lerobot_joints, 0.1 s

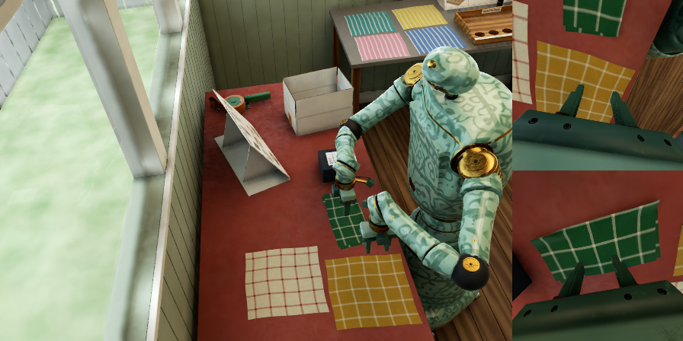R joints 62 3 -68 94 106 -139 -49, 413 38 62, 0 0 -100, 0 100 0, 50. L joints 72 67 -72 133 115 -112 10, 362 270 111, -1 -1 -100, -100 0 1, 50. Torso joints 297. Base. Camera 696 1115 1353, 1 -72 -70, -99 9 -11
{"right_j1.pos": 62.1, "right_j2.pos": 2.8, "right_j3.pos": -68.2, "right_j4.pos": 94.4, "right_j5.pos": 106.0, "right_j6.pos": -139.1, "right_j7.pos": -48.6, "right_grip.pos": 45, "left_j1.pos": 72.0, "left_j2.pos": 66.8, "left_j3.pos": -72.2, "left_j4.pos": 132.6, "left_j5.pos": 114.8, "left_j6.pos": -111.8, "left_j7.pos": 10.5, "left_grip.pos": 45, "t1.pos": 296.8, "forward.pos": 0.0, "left.pos": 0.0, "turn_left.pos": 0.0}

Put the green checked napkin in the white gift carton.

{"right_j1.pos": 60.5, "right_j2.pos": 2.7, "right_j3.pos": -68.0, "right_j4.pos": 94.0, "right_j5.pos": 103.8, "right_j6.pos": -138.5, "right_j7.pos": -50.5, "right_grip.pos": 46, "left_j1.pos": 72.0, "left_j2.pos": 66.8, "left_j3.pos": -72.2, "left_j4.pos": 132.6, "left_j5.pos": 114.8, "left_j6.pos": -111.8, "left_j7.pos": 10.5, "left_grip.pos": 45, "t1.pos": 296.8, "forward.pos": 0.0, "left.pos": 0.1, "turn_left.pos": 0.0}
